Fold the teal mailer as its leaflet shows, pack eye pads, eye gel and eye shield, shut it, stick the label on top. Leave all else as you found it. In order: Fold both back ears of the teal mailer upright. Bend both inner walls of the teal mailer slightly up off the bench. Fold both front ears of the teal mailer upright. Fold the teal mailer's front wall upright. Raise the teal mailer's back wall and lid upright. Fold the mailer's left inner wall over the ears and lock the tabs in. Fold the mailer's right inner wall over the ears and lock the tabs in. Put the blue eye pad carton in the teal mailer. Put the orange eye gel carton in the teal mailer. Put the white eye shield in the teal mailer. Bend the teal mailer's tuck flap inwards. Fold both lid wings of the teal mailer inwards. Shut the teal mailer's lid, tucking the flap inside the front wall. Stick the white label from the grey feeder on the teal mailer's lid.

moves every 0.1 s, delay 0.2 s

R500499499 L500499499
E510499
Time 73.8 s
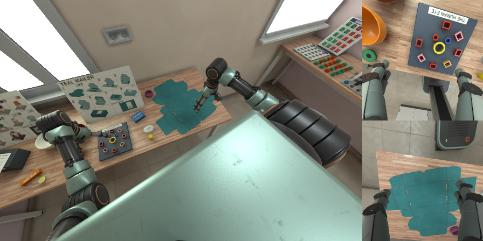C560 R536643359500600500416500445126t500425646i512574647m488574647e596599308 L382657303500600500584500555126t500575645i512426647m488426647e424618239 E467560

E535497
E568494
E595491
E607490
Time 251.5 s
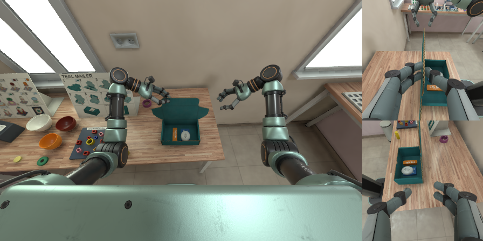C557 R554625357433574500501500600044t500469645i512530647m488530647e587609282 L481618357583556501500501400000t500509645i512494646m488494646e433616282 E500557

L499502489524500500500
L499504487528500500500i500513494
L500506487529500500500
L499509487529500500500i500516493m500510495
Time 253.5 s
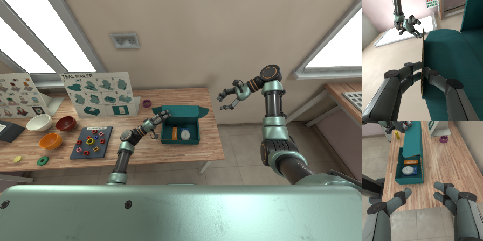C557 R554625357433574500501500600044t500469645i512530647m488530647e587609283 L481636346583476550501590543000t500508645i512493647m488493646e434630240 E500557

L499498498493500500500
L499492495480500501500i500516492m500513494
L499488494472500501500
L499486495468500500500
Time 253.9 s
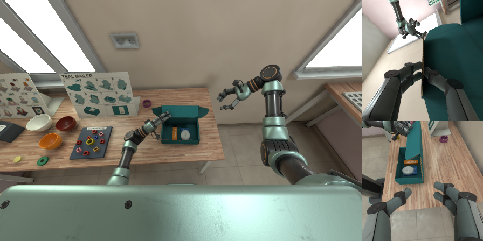C557 R554625357433574500501500600044t500469645i512530647m488530647e587609282 L481636345583474549500588547000t500508645i512493647m488493646e433630238 E500557

L499485497468500500500
L499485499469500500500
L500486500470499499500
L500487500473499499500
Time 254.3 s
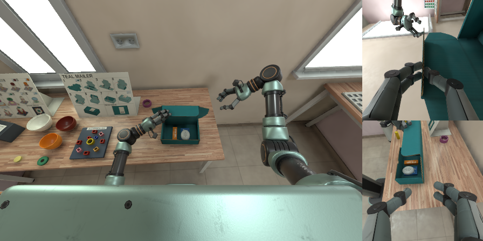C557 R554625357433574500501500600044t500469645i512530647m488530647e587609283 L481631344583498555499600504000t500508645i512493647m488493646e431630232 E500557

L499489500477500500500
L499494499487500500500
L499497499495500500500
hold
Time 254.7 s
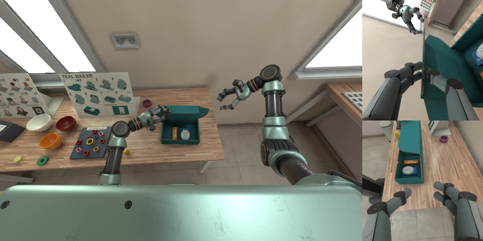C557 R554625357433574500501500600044t500469645i512530647m488530647e587609283 L481627345583518553500595469000t500508645i512494646m488493646e429630235 E500557

hold
R498500499t500502500i500497500m500497500 Lt500488494i500512494m500511495
R497502499t500511500i500489500m500489500 Lt500495498i500505498m500505498
R495504498501500500500t500503499i500497499m500497499 L498499499t500501500i500499500m500499500
